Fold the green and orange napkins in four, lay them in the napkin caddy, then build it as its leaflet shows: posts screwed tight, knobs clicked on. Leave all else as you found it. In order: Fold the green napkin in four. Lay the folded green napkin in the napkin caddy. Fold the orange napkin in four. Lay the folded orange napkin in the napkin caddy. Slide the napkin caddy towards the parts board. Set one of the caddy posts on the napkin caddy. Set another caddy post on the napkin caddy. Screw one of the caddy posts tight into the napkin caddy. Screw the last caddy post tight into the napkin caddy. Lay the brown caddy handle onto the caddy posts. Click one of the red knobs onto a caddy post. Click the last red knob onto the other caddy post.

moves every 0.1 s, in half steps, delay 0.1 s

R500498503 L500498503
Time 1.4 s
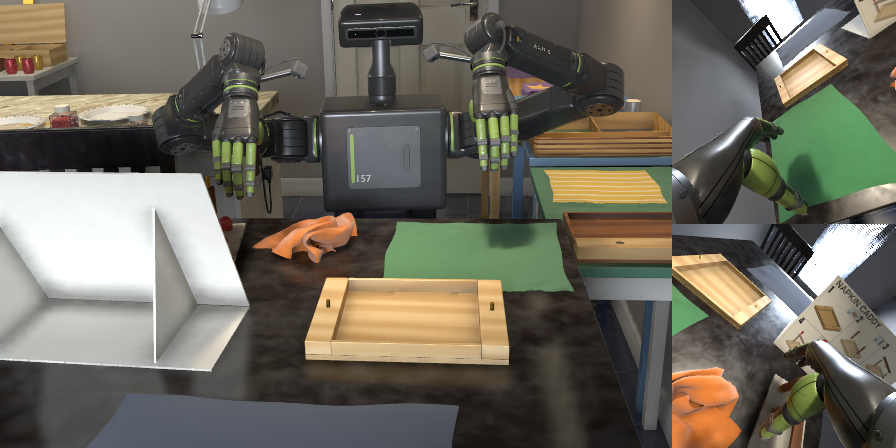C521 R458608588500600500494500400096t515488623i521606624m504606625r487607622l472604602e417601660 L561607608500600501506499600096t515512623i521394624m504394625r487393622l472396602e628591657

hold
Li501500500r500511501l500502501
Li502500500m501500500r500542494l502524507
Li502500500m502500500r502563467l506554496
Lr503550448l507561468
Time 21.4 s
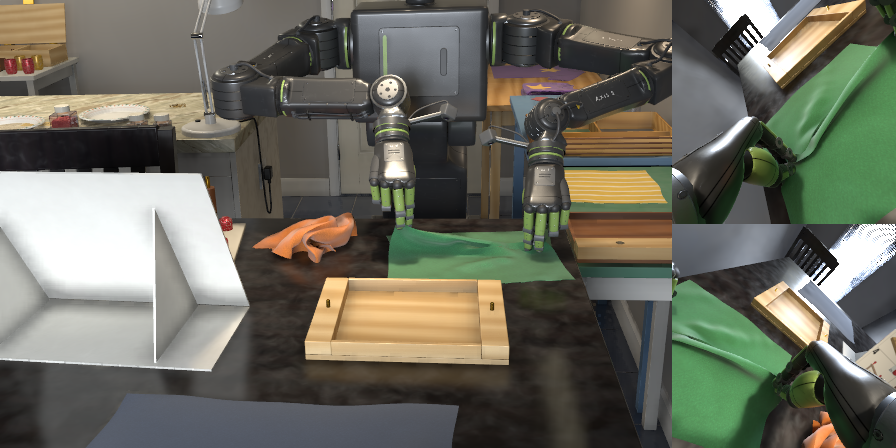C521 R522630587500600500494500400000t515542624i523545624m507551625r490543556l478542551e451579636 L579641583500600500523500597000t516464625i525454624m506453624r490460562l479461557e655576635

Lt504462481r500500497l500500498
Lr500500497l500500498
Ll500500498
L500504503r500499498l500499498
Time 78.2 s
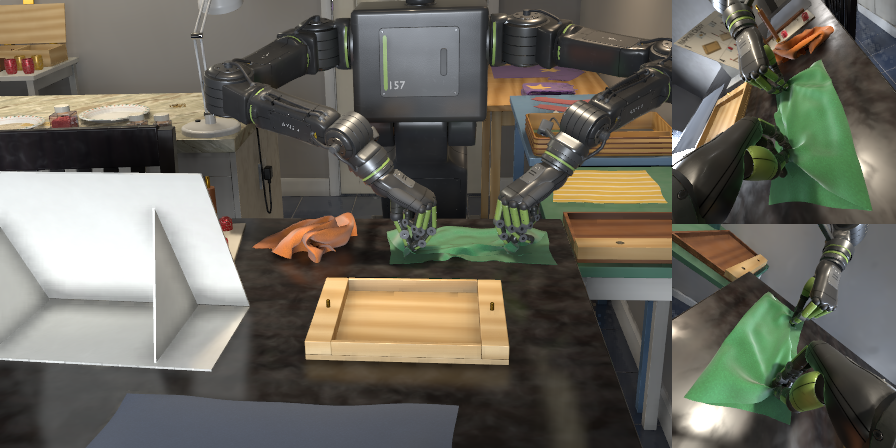C521 R527639587499600497597500476000t514538624i524546624m505547623r490542556l478542551e446577639 L573637584500600496597501524000t518443618i524434625m504467617r490457556l478458551e655575635

R499460516465508504500e473456515 L503460514466490508500
R499462516466508503500e479458513 L501460516466490508500
R499464513466508503500 L500462511466492506500
R497470511469506503500 L500470511469492506500
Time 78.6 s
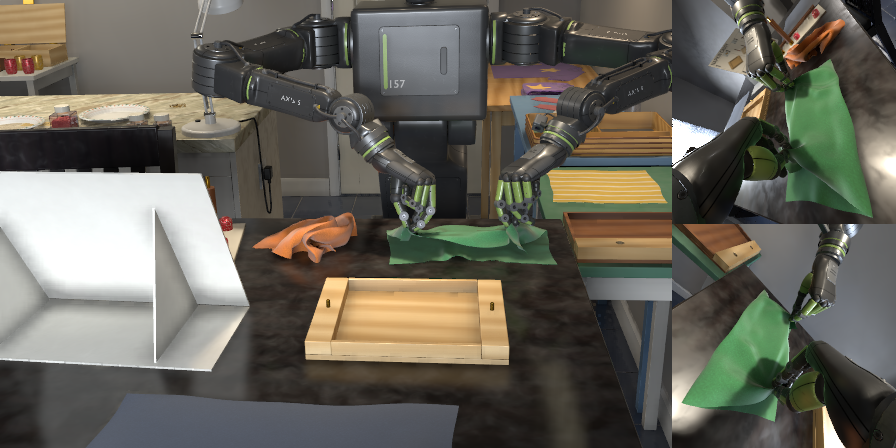C521 R526631589495596471596496471000t514538624i524546624m505547623r490542556l478542551e440568642 L574629586496596471595513529000t518443618i524434625m504467617r490457556l478458551e662574644

R499476507480504500500 L499478507482496504500
Rm499487493
hold
hold
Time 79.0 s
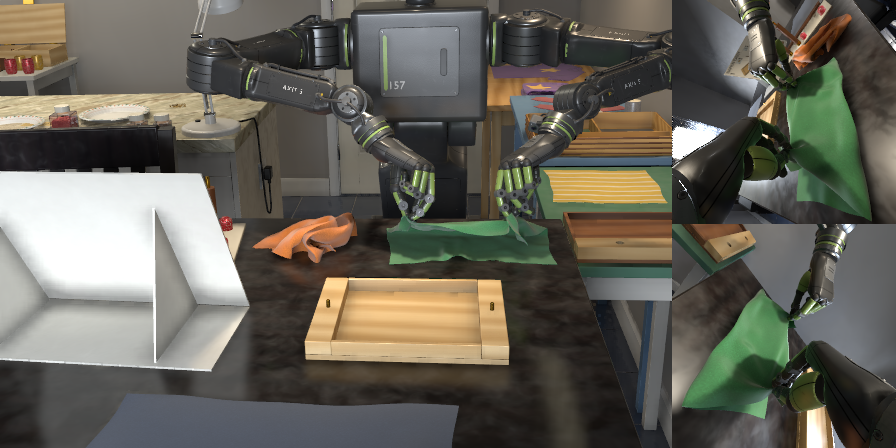C521 R526628589495593463595493470000t515538624i524546624m506547624r490542556l478542551e439568644 L574626586495593463594517530000t518443618i524434625m504467617r490457556l478458551e664574646

R499498501
L500496503
hold
R499502501 L499502499
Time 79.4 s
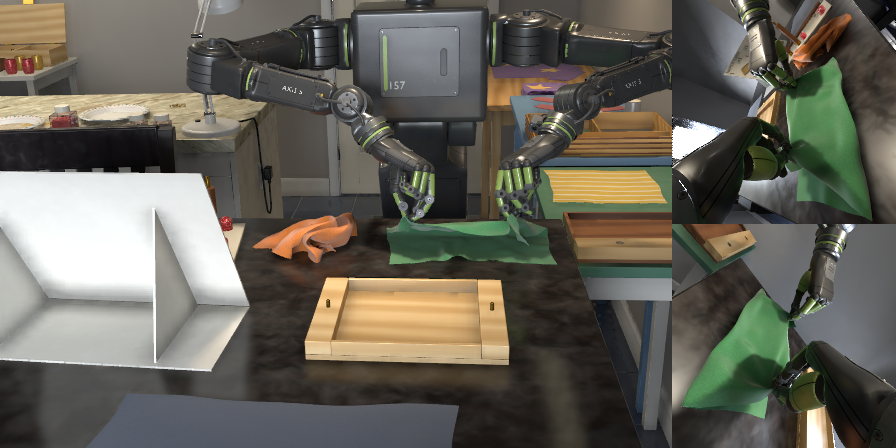C521 R526628589495593463595493470000t515538624i524546624m506547624r490543556l478542551e439568643 L574626586495593463594517530000t518443618i524434625m504467617r490457556l478458551e664574646

R499510496 L499510496
R499518493 L499518493
R497524492 L497524492
R496526496504498501500 L497526494504502499500
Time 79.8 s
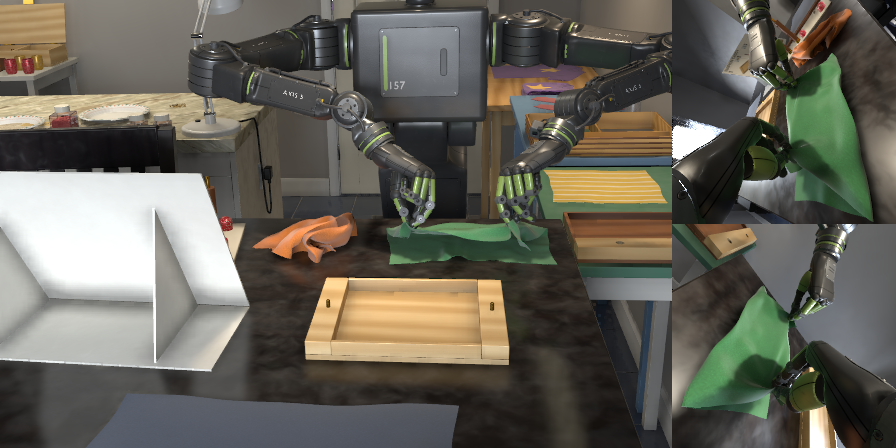C521 R526632587495593463595493470000t515538624i524546624m506547624r490542556l478542551e440570643 L574630584495593464594517530000t518443618i524434625m504467617r490457556l478458551e663575645

R497524500510496501500 L499522501508504497500
R499520501511494500500e509492492 L499520510510506496500
R499520504513492499500e511492492 L499520513511506494500e493492487
R499518504513494499500 L499518510511506497500e489494486
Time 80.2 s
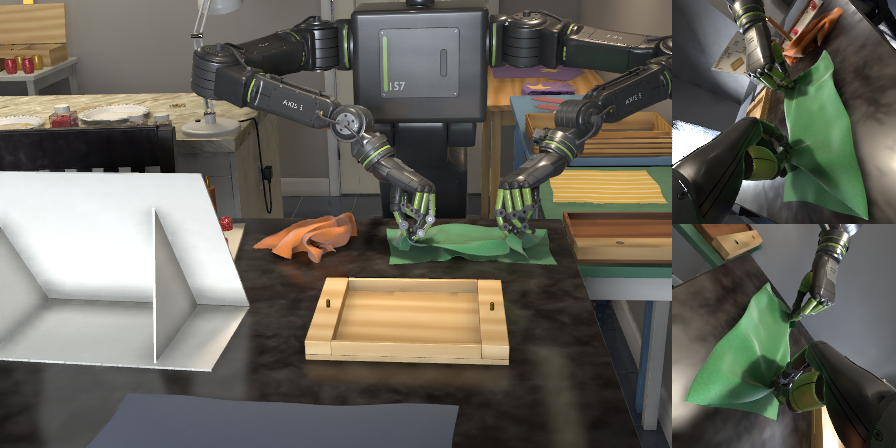C521 R526638587496596471596496474000t515538624i524546624m506547624r490542556l478542551e442570641 L574636585496596471595512527000t518443618i524434625m504467617r490457556l478458551e661575643

R499512504510496499500 L499512507508504497500
R499510504506496500500 L499510507507502499500
hold
R500496503500500500500
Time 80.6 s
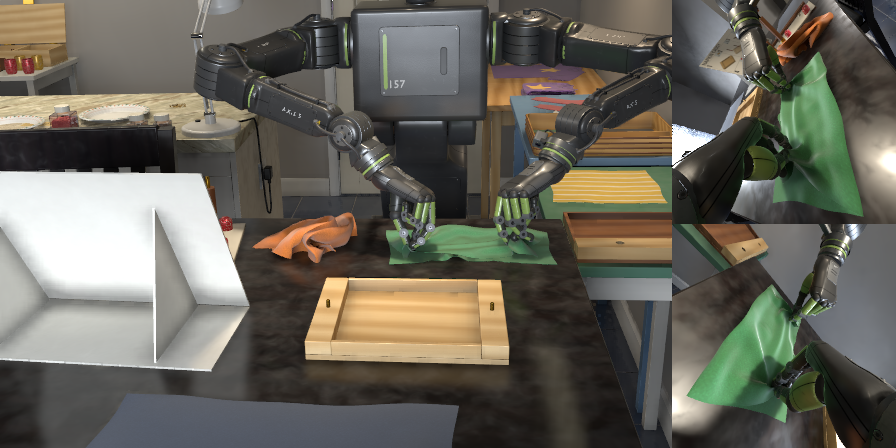C521 R526640587497597476597497476000t515538624i524546624m506547624r490542556l478542551e443570640 L574638586496597476596510526000t518443618i524434625m504467617r490457556l478458551e660575641

L499496504
hold
hold
hold
R497500503503500500500i494486493m499488493 L500498500503500497500t501487492i498513496m500500499
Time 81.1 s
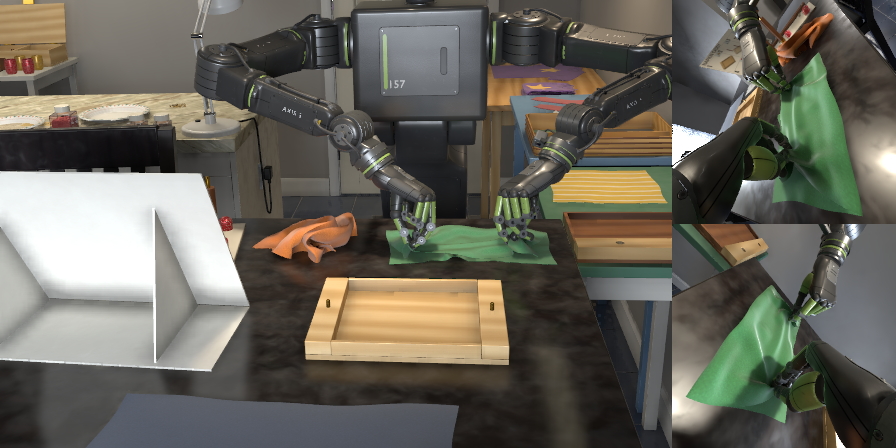C521 R526640588497597476597497476000t515538624i524546624m506547624r490542556l478542551e443570640 L574638586496597476596510526000t518443618i524434625m504467617r490457556l478458551e661575642

R496500501506500500500t503519492i498499499m500498497r500499502l500499501 L500500500506500497500t499500498i498507498m501489504r500501502l500500501
R496500501506500500500t501497499i501514502m501515501r500498507l501499503 L500500500506500500500t498522505i499497500m502473508r500501504l501502505
R496500501504500499500t500482500i501524501m501521501r500498508l501498507 L501500499506500500500t497537507i500491501m502464508r500502508l500501505
R496500501506500497500t500477501i501524499m500520501r500499507l501499505 L501498499506500497500t498537506i500489501l500501504
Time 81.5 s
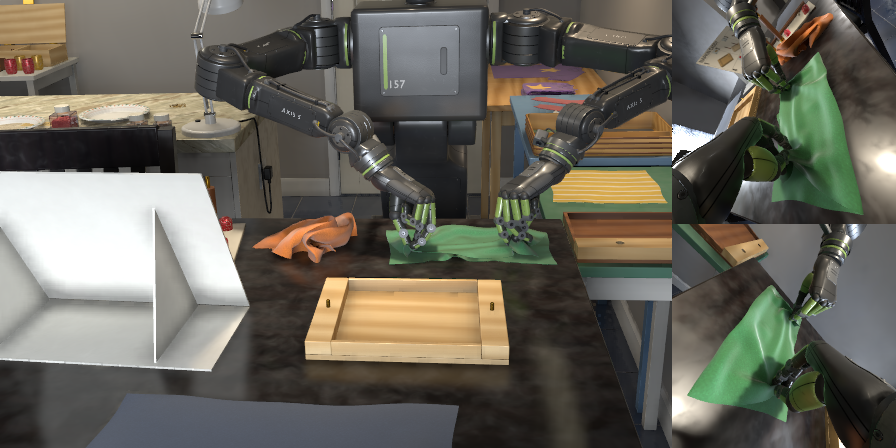C521 R526640588497598479597498476000t515540623i524551626m506552623r490541559l478541552e443570640 L574638586497598479596509526000t518446618i523434625m505459619r490458558l478459553e660575641

R496500501507500499500t500483501i499517499m500515501 L500498500506500497500i500493500m500481501r500500504
R496500501506500500500t500494501i499507500l500500502 L500500500506500500500t500508500i500498500r500500502l500500502
R497498500506500500500t500499500 L501500499506500500500r500500502
R496498501507500499500m500501500l500500502 L501500499506500500500
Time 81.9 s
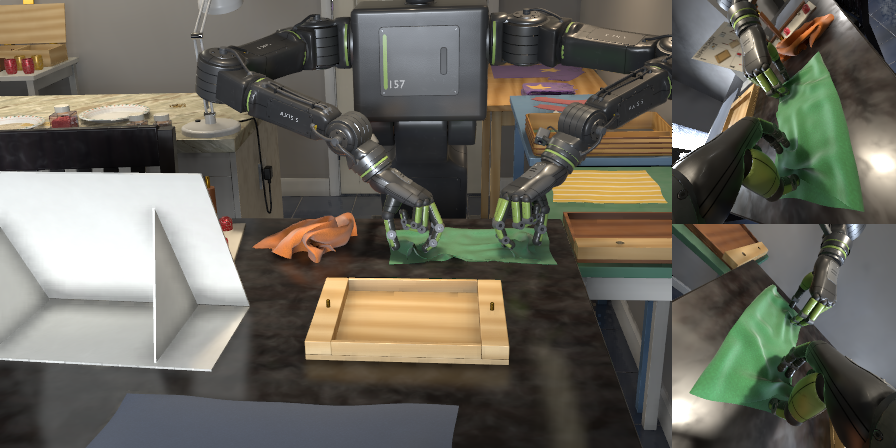C521 R525641587498599484597498475041t515519624i524575625m507574625r490540566l479540558e444572640 L575639585498599484596507527042t515482624i524425625m506425625r490459565l478460557e659575639

R496500501507500499500i500499500 L500498500504500499500l501500501
R496500501504500499500l500499501 L501500501506500497500
R497500500504500499500 L500500500507500499500
L500498500l500501501
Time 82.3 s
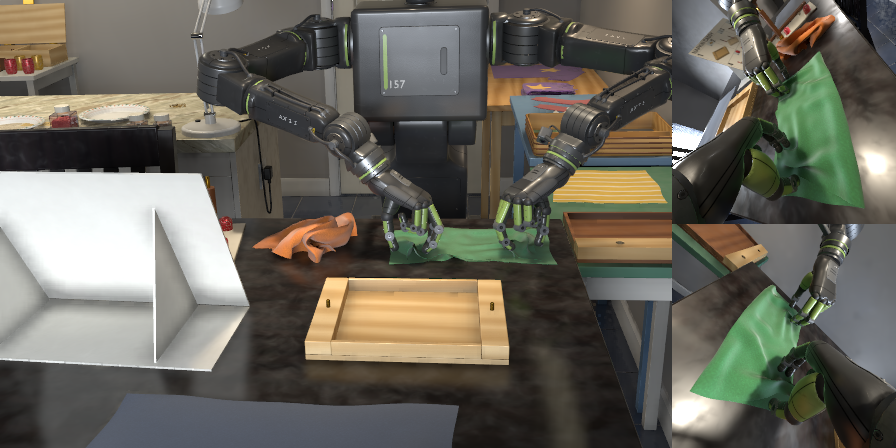C521 R525641587499599489597498476040t515519624i524574625m507575625r490540566l479539560e444573640 L575639585499599488596505527042t515482624i524425625m506425625r490459566l479460559e658575638

hold
hold
hold
R497480503 L499482501
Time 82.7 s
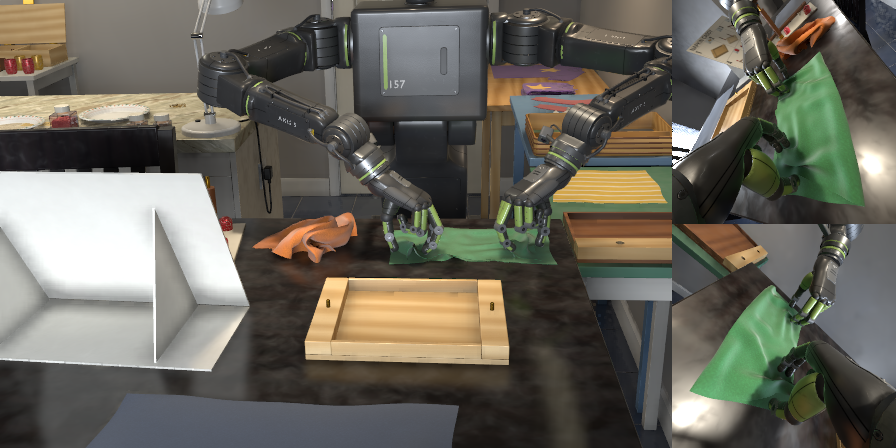C521 R525641587499599490597499475040t515519624i524574625m507575625r490540566l478539560e444573640 L575639585498599490596504527042t515482624i524425625m506425625r490459566l478461559e658575638

R499462504 L499462501
R503446511503500500500 L494446500501504499500
R510438524506498500500 L492440497504508499500
R521434544508494500500e503462500 L484442490508516497500
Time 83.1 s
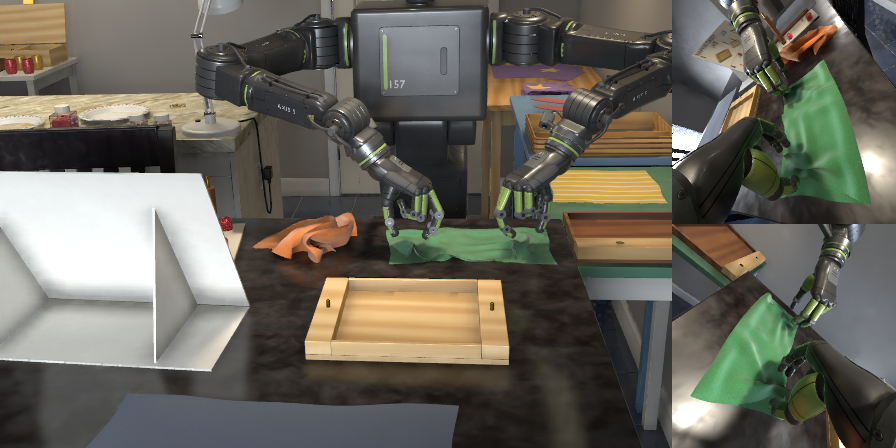C521 R526631589499600491597499476040t515519624i524574625m507575625r490540566l478539560e443568640 L575629584499600491597504524042t515482624i524425625m506425625r490459566l478461559e658572638

R531438562511490500500e504462499 L477448483511522497500e465482459
R532448561513492499500e504474499 L477458483511524497500
R525458548510494499500e504482499 L482466487510520496500
R514476528e506492497 L489480494
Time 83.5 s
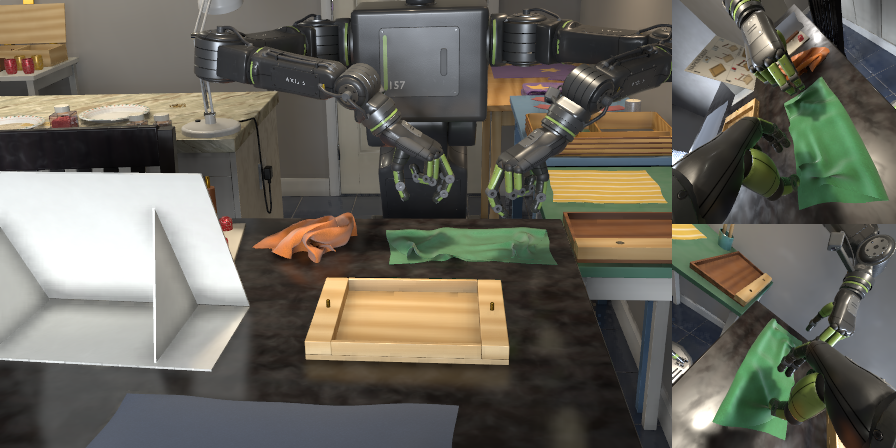C521 R533620601500600499598500481040t515519624i524574625m507575625r490540566l478539560e444562640 L571620581500600499600500508042t515482624i524425625m506425625r490459566l478461559e651569630

R504492513503498500500e500498500 L496492501501504499500
hold
hold
R516508510494498500500t500499500i500501500m500501500 L479506507500508500500t500501500i500499500m500499500
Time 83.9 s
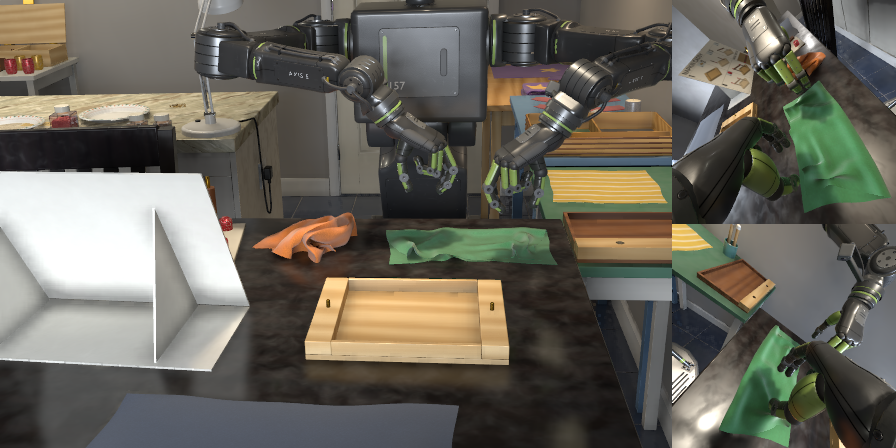C521 R533619603500600500598500482040t515519624i524574625m507575625r490540566l478539560e444561640 L570620581500600500600500506042t515482624i524425625m506425625r490459566l478461559e650569629

R537518520490496501500 L459514513500518500500
R555528527487496501500 L441524517500526500500
R566536527487496501500i500501500 L431532518500528500500
R568554514490496501500e561508468 L431550521500520500500e449522469
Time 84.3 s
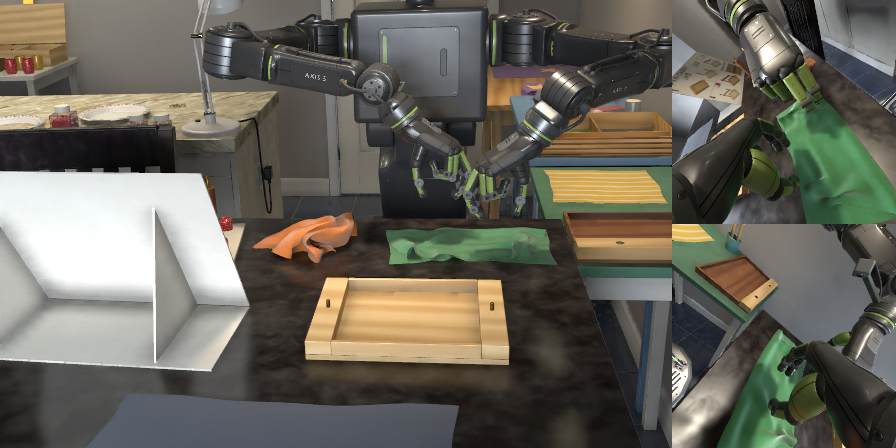C521 R544625606499600492599500485042t515518624i524575625m507576625r490540566l478539560e451561636 L559625584500600500599500489044t515483624i524424625m506424625r490459566l478461559e641572623

R561566499 L438562520e455524474
R537556494 L463554514
R514540497 L484536507
R501532501 L496528504
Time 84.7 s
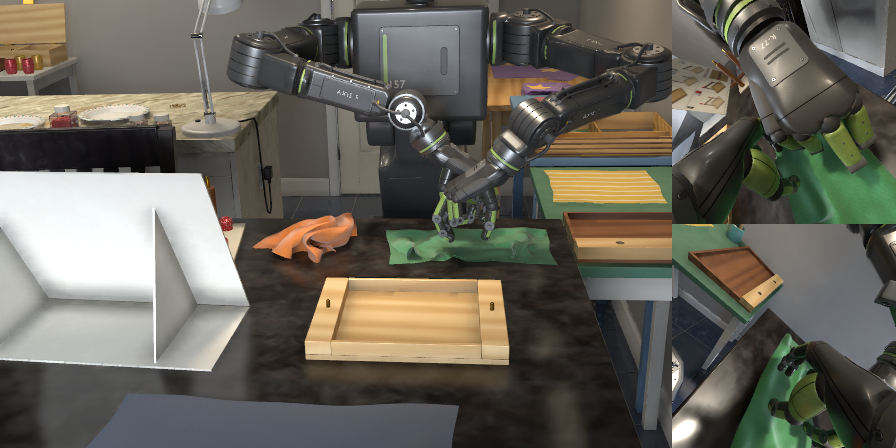C521 R553636605498599490599501486042t515518624i524576625m507576625r490540566l478539560e460564631 L551635586500600500599500485044t515483624i524424625m506424625r490459566l478461559e636576620

R497526503 L497524506
R497522503 L499520504
R499518501 L500516503
hold
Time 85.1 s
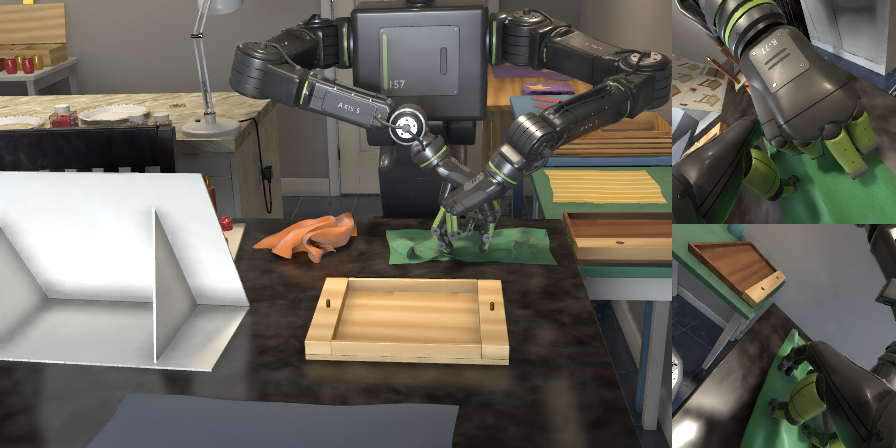C521 R553642606499599490599500486042t515518624i524575625m507576625r490540566l478539560e461568631 L550640586500600500599500486043t515483624i524424625m506424625r490459566l478461559e635579620

R497506500 L501506501
hold
hold
Rt500504500i500496500m500496500 Lt500495500i500504500m500504501
Rt500505500m500495500
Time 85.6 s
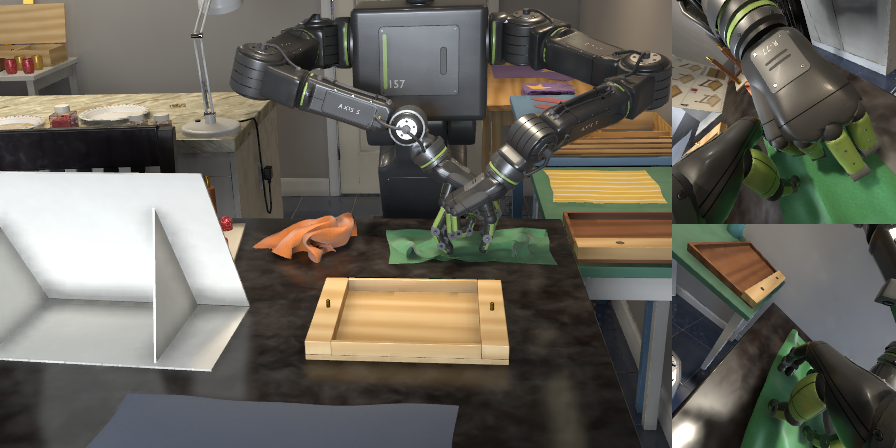C521 R553642606499599490599500486043t515518624i524575625m507576625r490540566l478539560e461569631 L550640586499600500599501486043t515483624i524424625m506424625r490459566l478461559e635580620

R496506501i500495500 Lt500495500i500505500m500505500
Rt500504500i500495500m500495500 Lt500495500i500505500m500505500
Rt500504500i500495500m500495500 Li500505500m500505500
Ri500495500m500495500 Lt500495500i500505500m500505500
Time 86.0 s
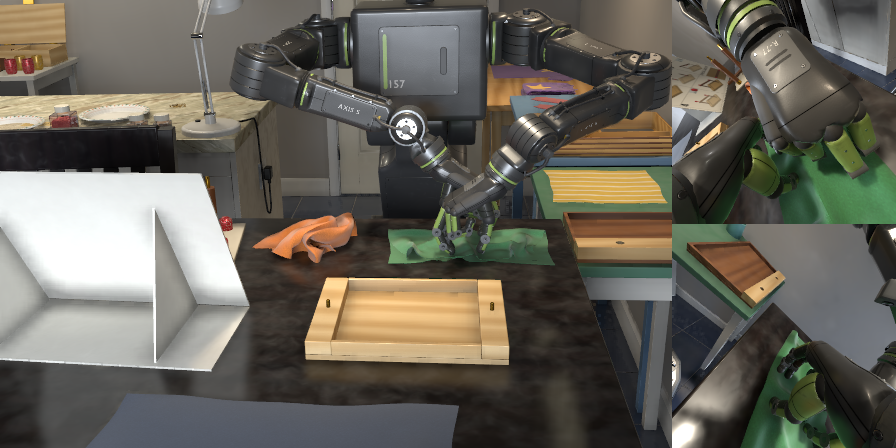C521 R553642605499599490599499486035t515521624i524572625m507570625r490540566l478539560e461569631 L550640586499600500599501486034t515478625i524428625m506429625r490459566l478461559e635580620

Rt500504500i500495500m500495500 Lt500495500i500505500m500505500
Rt500504500i500495500m500495500 Lt500495500i500505500m500505500
Rt500504500i500494500m500495500 Lt500494500i500505500m500505500
Rt500504500i500494500m500495500 Lt500494500i500505500m500505500
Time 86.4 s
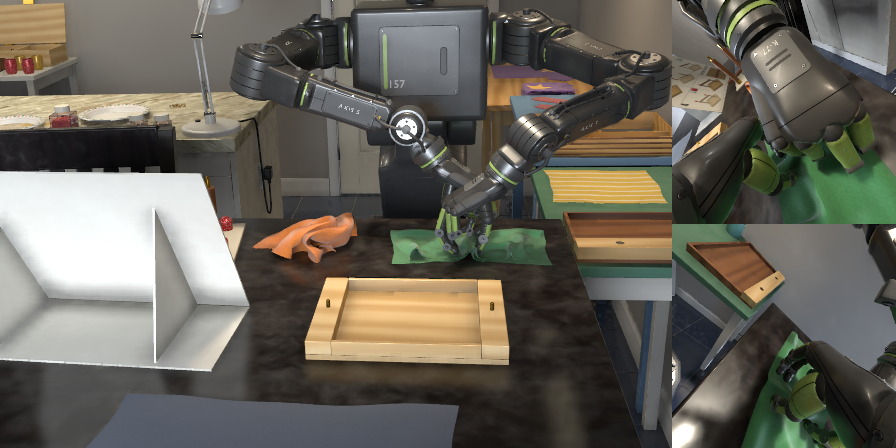C521 R554642605499599489599499486025t515525624i524568626m507563625r490540566l478539560e461569631 L550640586499600500599501486023t515473625i524435625m506436625r490459566l478461559e635579620

Rt500504500i500494500m500495500 Lt500494499i500505500m500505500
Rt500504500i500494500m500495500 Lt500493499i500505500m500505500
Rt500505500i500493500m500495500 Li500505500m500505500
Rt500505500i500493500m500495500 Lt500496500i500505500m500505500
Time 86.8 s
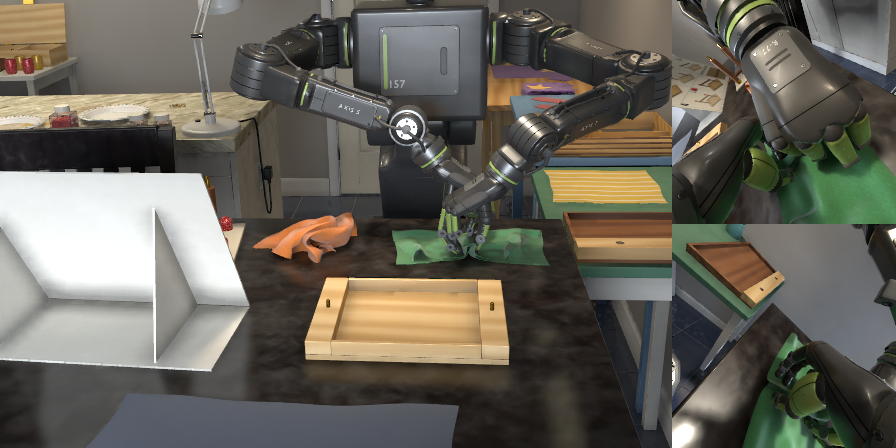C521 R554642605500599489599499486014t515530624i524561626m507557625r490540566l478539560e461569631 L550640586499600500599501486011t515467624i524440625m506442625r490459566l478461559e635579620

Rt500505500i499493500m500494500 Lt500496500i500505500m500505500
Rt500505500i499493500m500494500 Lt500495500i500506500m500506500
Rt501506500i500498499m500494500 Lt500493500i500506500m500506500
Rt501506500m499494499 Lt500497499i499507499m500501499
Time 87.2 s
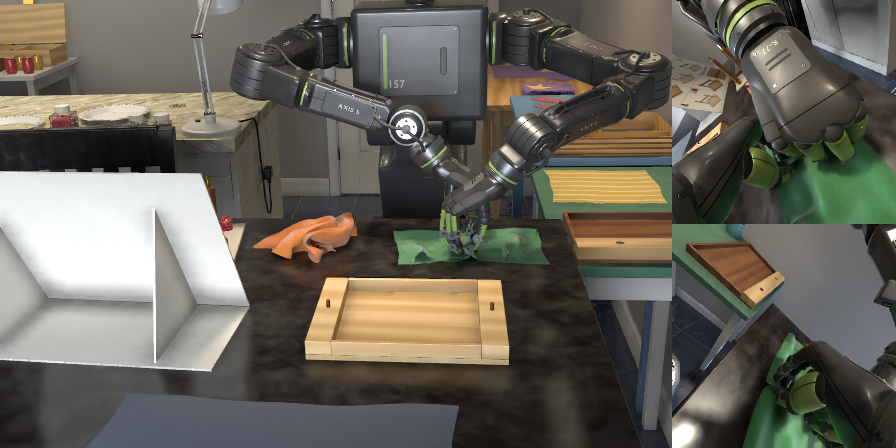C521 R554642605500599489599499486005t514534625i524555627m507552626r490540566l478539560e461569631 L550640586499600500599501486005t515466625i524445626m507446626r490459566l478461559e635579620

Rt501507498i499494498m499495498 Li499507498
Rt502519493i497486496m498490494r500500498l500501498 Lt501483495i498508497m499508497r500500499l501500499
Rt504531486i495481493m498485490r500500497l501500497 Lt502471489i496513495m498515494r500500497l501500497
Rt505535483i495480491m498483489l501501497 Lt504461482i494517492m498519490
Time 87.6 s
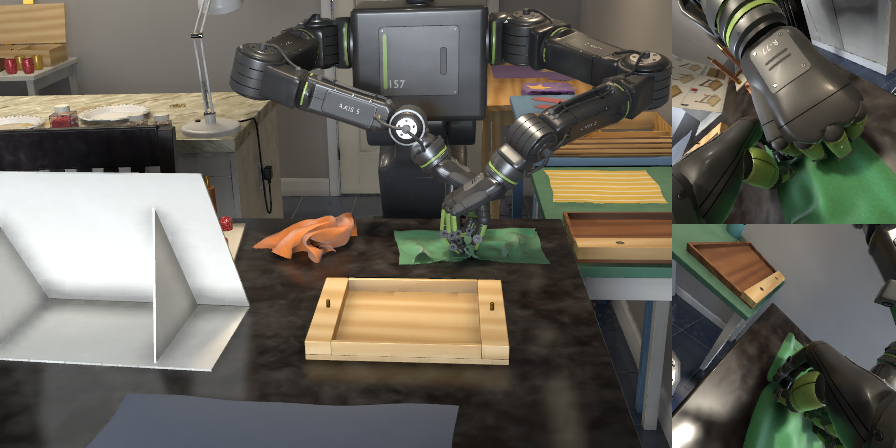C521 R553642605499599489599499486001t514535625i524553626m506550626r490540565l478539559e461569631 L550640586499600500599501486003t515466625i525449626m507447625r490459566l479461559e635579620

Rr500500497l501501497 Lr500500497l501500497
Rr500500497 Lr500500497
Rm497482489l500500498 Ll500500498
Ri496481491r500500497l500500498 Lr500500497l500500498
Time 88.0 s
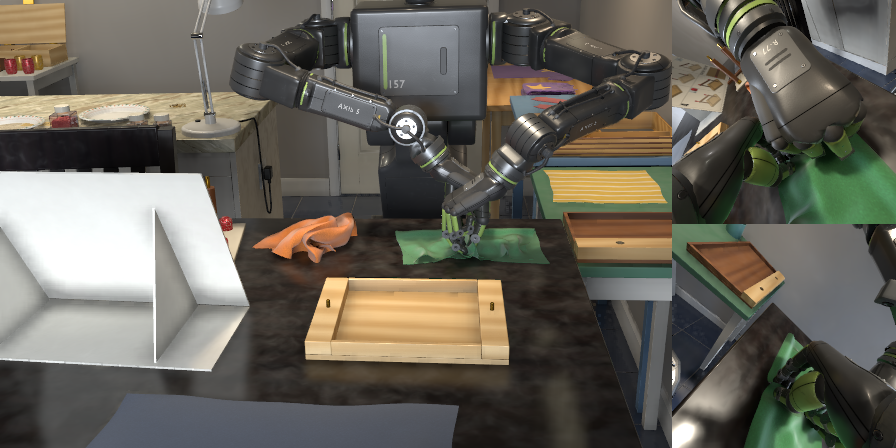C521 R553642605499599489599499486000t514536625i523551626m507550626r491540561l479540555e461569631 L550640586500600500599500486000t516463625i526449626m506451625r490460562l479461556e635579620

Rt505535483l500500498 Ll500500498
Rr499501497l500501498 Lr500499497l500499498
R494500503l500501498 L501498504l500499498
R494492503 L500490503r500499498
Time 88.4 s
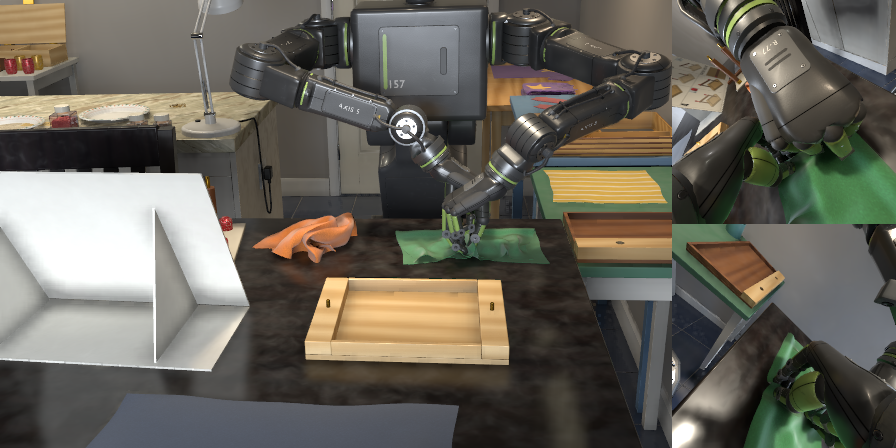C521 R553642605499599489599499486000t514536625i523551626m507550626r490541558l479541553e461569631 L550640586500600500599500486000t517463625i527449626m506451625r490459558l479460553e635579620

R493478501r500501499l500501499 L497476500l500499499
R493466501 L494464500r499499499
R493462501r500502499 L494460500l500499499
R496462501 L494462500r500499499e494480494
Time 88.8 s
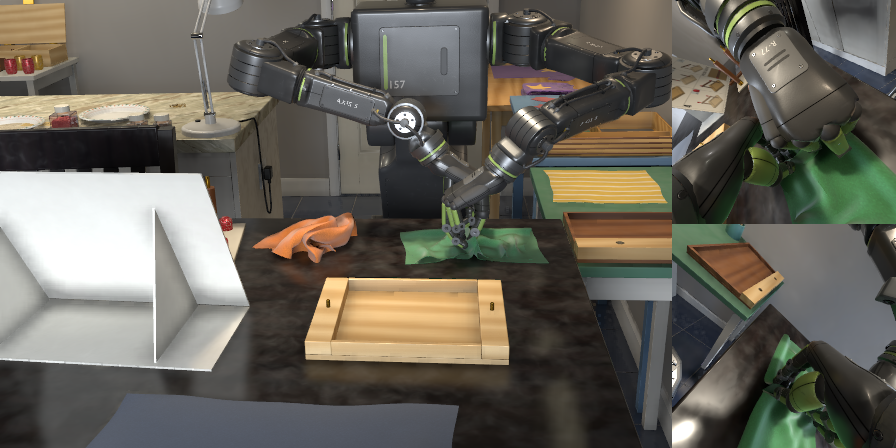C521 R552637605498599490599500486000t514536625i523550625m507550626r490542557l478542551e460566631 L550636586500600500599500486000t516462625i526450626m506451625r490458557l478459551e635577620

R494462500 L494462500r500499499e494478494
R494464500 L494464500
R494466500 L494466500
R496474501 L494474500
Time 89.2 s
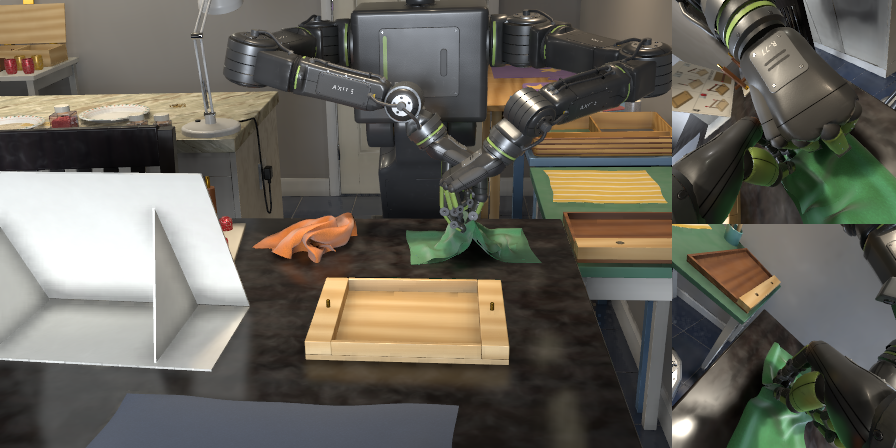C521 R551629604499599490599500486000t514536625i523550625m507550626r490543556l478542551e458562632 L549628585500600500599500486000t516462625i526450626m506451625r490457556l478458551e635573619

Re499490501 L496484501
R499494501 L499494501
hold
hold
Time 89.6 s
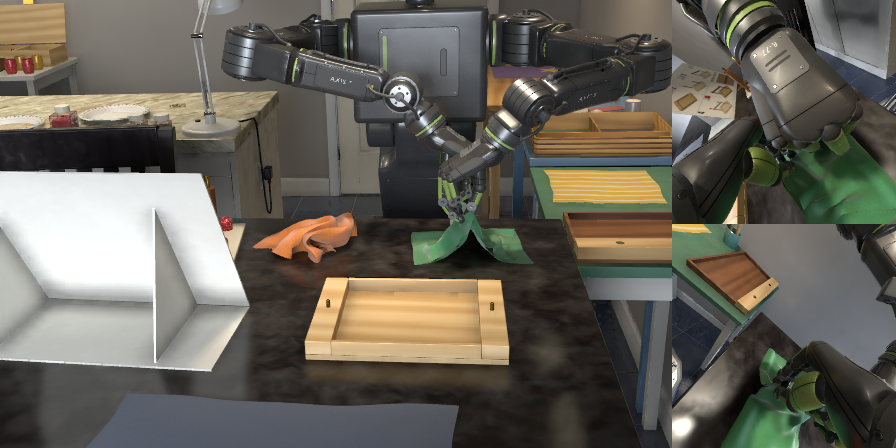C521 R551627604499599490599500486000t514536625i523550625m507550626r490543556l478542551e458561632 L548625585500600500599500486000t516462625i526450626m506451625r490457556l478458551e634572619

hold
R496482501 L496480499
R492462497497500500500 L492460494497500500500
R489442491 L487440493496500501500
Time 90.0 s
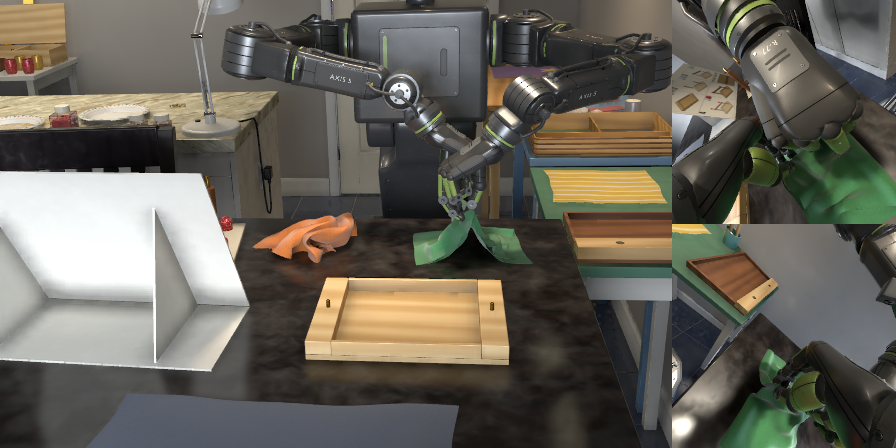C521 R550623603498599489599500486000t514536625i523550625m507550626r490543556l478542551e457559633 L548622584500600499599500485000t516462625i526450626m506451625r490457556l478458551e634570618

R487432490496500501500 L486432491496500501500
R486428489494500500500e491466511 L486428489494500500500e482464490
R486432489 L486430486e477460491
R483438480496500501500 L482436479494498500500
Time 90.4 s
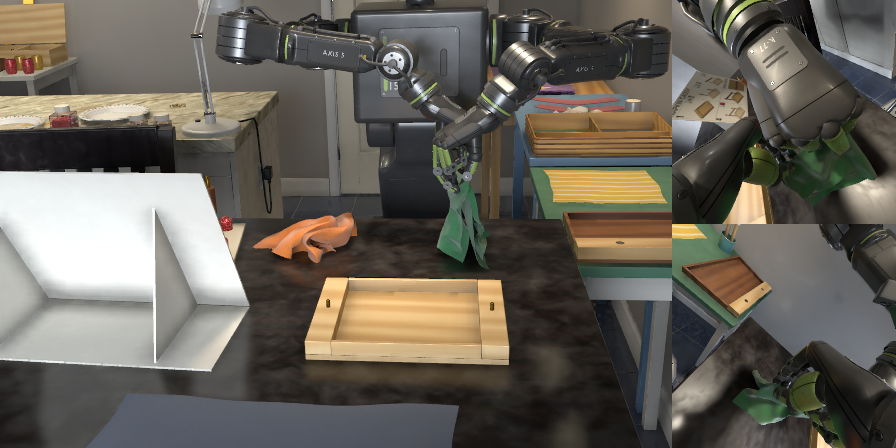C521 R548608600499599486599499486000t514536625i523550625m507550626r490543556l478542551e455552635 L545607581500600496599500485000t516462625i526450626m506451625r490457556l478458551e631563617

R480446472496498501500 L480446472494498500500
R476458462493496501500 L477458460494498500500
R472470452492496500500 L475468452493496501500
R469478446492496500500 L472478446492494500500
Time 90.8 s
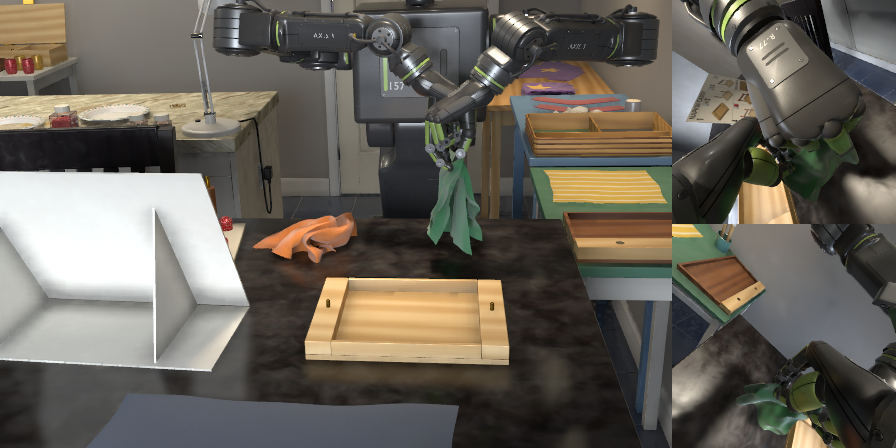C521 R544600593498598482599500488000t514536625i523550625m507550626r490543556l478542551e454551636 L541599574499600493599500487000t516462625i526450626m506451625r490457556l478458551e626560615

R468482442493494501500e500512497 L473482442492494500500
R466484441493494501500e506510494 L472482441490494501500
R468486439492494500500e511510492 L470484439490494501500
R469486441492494500500 L470484439489494500500
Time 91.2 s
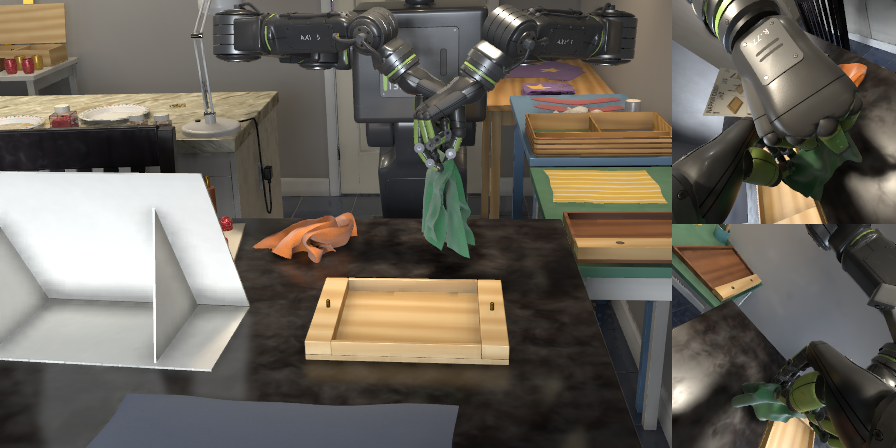C521 R536596578499597476600499493000t514536625i523550625m507550626r490543556l478542551e454553635 L534595559499599486600500492000t516462625i526450626m506451625r490457556l478458551e611558612

R468484442490494501500 L473484439490494499500
R466482441490494501500 L473482439492492500500
R469484441492494500500 L473484442490492501500
R473488450493496501500 L476484450490494501500
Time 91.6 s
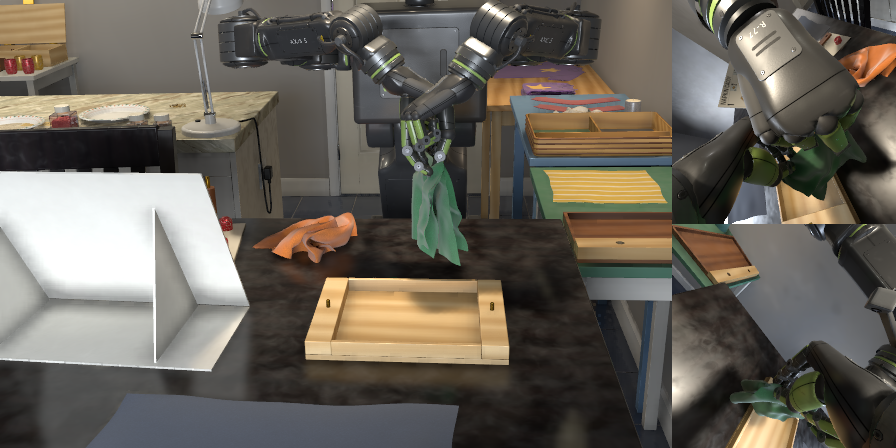C521 R529593564500595470600499498000t514536625i523550625m507550626r490543556l478542551e458556633 L528592545500598480600500497000t516462625i526450626m506451625r490457556l478458551e594557611

R480490463493498501500 L485488465493496499500
R490492482 L493492484496498499500
hold
hold
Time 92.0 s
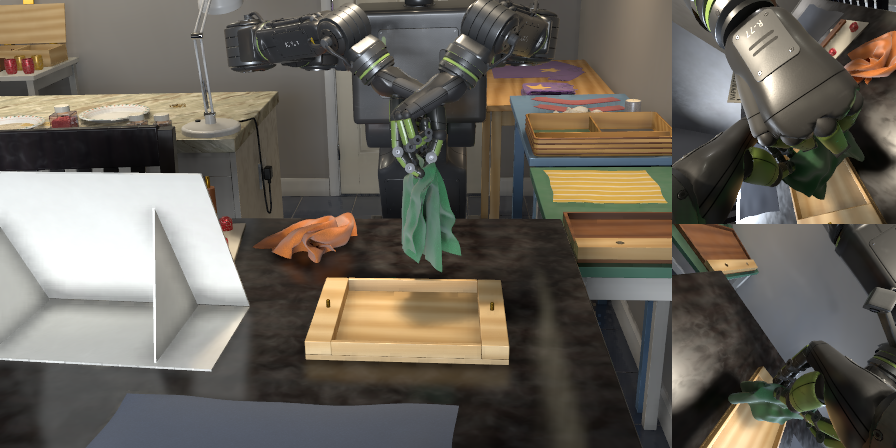C521 R526592559500595468600500499000t514536625i523550625m507550626r490543556l478542551e460557632 L525590539500597478600500499000t516462625i526450626m506451625r490457556l478458551e581556612

hold
hold
hold
hold
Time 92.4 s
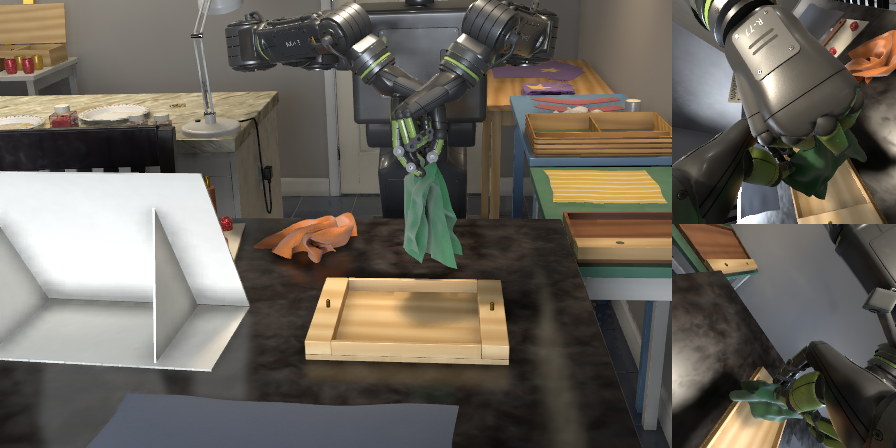C521 R526592559500595467600500499000t514536625i523550625m507550626r490543556l478542551e460557632 L525590539500597477600500499000t516462625i526450626m506451625r490457556l478458551e581555612

R501498504
hold
hold
hold
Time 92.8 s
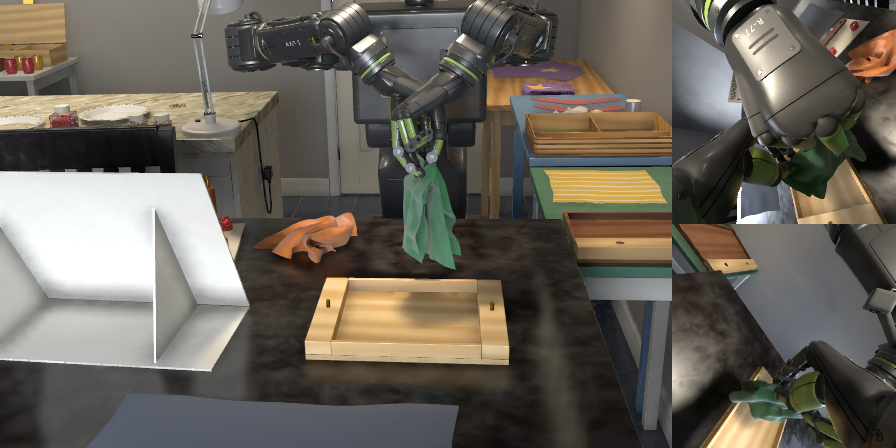C521 R526592559500595467600500499000t514536625i523550625m507550626r490543556l478542551e460557632 L525590539500597477600500499000t516462625i526450626m506451625r490457556l478458551e581556612

B501500499
B507499495
R501498501 B518497487
B529495479
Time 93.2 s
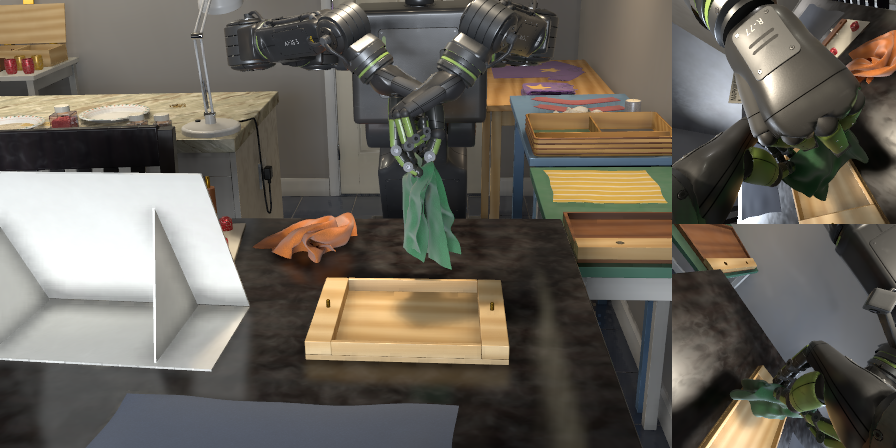C521 R523591557499594467600500497000t514536625i523550625m507550626r490543556l478542551e458557630 L522589537500597477600500497000t516462625i526450626m506451625r490457556l478458551e578556609

B537493474
B540492471
B539493472
B535494475
